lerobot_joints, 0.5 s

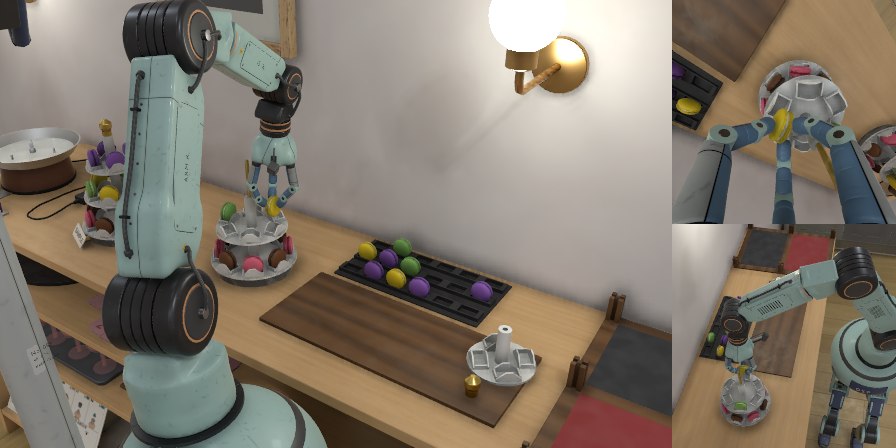R joints 72 21 98 18 58 -91, 181 -462 1030, 12 2 -99, 98 17 12, 22, tips 0 -20 147, 16 9 147, -16 9 146. Torso joints 263. Base. Camera -681 469 1656, 53 -70 -48, -80 -59 -1
{"j1.pos": 71.8, "j2.pos": 21.2, "j3.pos": 98.4, "j4.pos": 17.5, "j5.pos": 57.6, "j6.pos": -90.6, "grip.pos": 16, "thumb_x.pos": 0.0, "thumb_y.pos": -20.0, "thumb_z.pos": 146.7, "index_x.pos": 16.0, "index_y.pos": 9.3, "index_z.pos": 147.1, "middle_x.pos": -16.4, "middle_y.pos": 9.3, "middle_z.pos": 146.4, "t1.pos": 262.8, "forward.pos": 0.0, "left.pos": 0.0, "turn_left.pos": 0.0}

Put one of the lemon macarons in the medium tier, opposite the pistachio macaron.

{"j1.pos": 70.8, "j2.pos": 23.4, "j3.pos": 100.3, "j4.pos": 17.3, "j5.pos": 53.5, "j6.pos": -90.5, "grip.pos": 5, "thumb_x.pos": 0.0, "thumb_y.pos": -17.1, "thumb_z.pos": 145.2, "index_x.pos": 12.6, "index_y.pos": 6.2, "index_z.pos": 145.6, "middle_x.pos": -12.7, "middle_y.pos": 6.7, "middle_z.pos": 144.2, "t1.pos": 262.8, "forward.pos": 0.0, "left.pos": 0.0, "turn_left.pos": 0.0}
